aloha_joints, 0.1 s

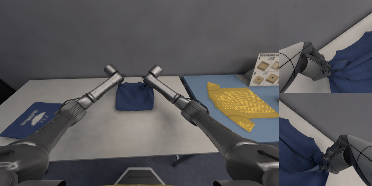R joints 51 17 -41 71 21 -70 43, 800 -85 67, 0 0 -100, 100 7 0, 0, tips 17 42 135, 26 54 136, 5 55 137, -11 52 132. L joints 49 25 -41 72 24 -69 46, 812 187 68, 0 0 -100, -100 -7 0, 0, tips 17 -41 135, 26 -55 136, 8 -51 135, -11 -51 131. Torso joints 746. Base. Head 0 46. Camera 138 1 645, 69 0 -72, 0 -100 0
[0.861, 0.443, -0.708, 1.255, 0.416, -1.212, 0.811, 0.00, 0.017, -0.041, 0.135, 0.026, -0.055, 0.136, 0.008, -0.051, 0.135, -0.011, -0.051, 0.131, 0.888, 0.292, -0.716, 1.231, 0.361, -1.224, 0.752, 0.00, 0.017, 0.042, 0.135, 0.026, 0.054, 0.136, 0.005, 0.055, 0.137, -0.011, 0.052, 0.132, 0.746, 0.000, 0.000, 0.000, 0.002, 0.804]

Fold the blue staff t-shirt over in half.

[0.863, 0.442, -0.714, 1.251, 0.417, -1.209, 0.817, 0.00, 0.023, -0.083, 0.113, 0.019, -0.030, 0.123, 0.006, -0.040, 0.128, -0.011, -0.052, 0.131, 0.893, 0.280, -0.719, 1.217, 0.350, -1.228, 0.768, 0.00, 0.023, 0.082, 0.113, 0.019, 0.031, 0.124, 0.005, 0.039, 0.128, -0.011, 0.052, 0.132, 0.746, 0.000, 0.000, 0.000, 0.003, 0.804]
